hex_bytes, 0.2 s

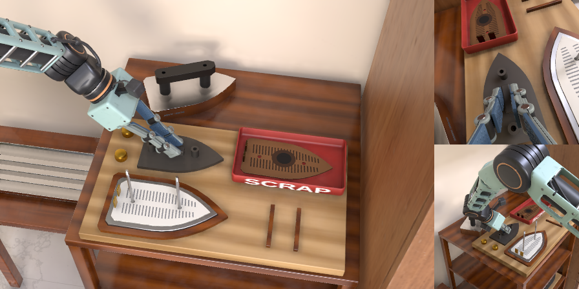R -86 935 733, 64 76 -10, -15 0 -99, 13. Base. Camera 1751, 0 79 62, 100 -1 0

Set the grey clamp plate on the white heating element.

8B680572A800800800FFF800800800
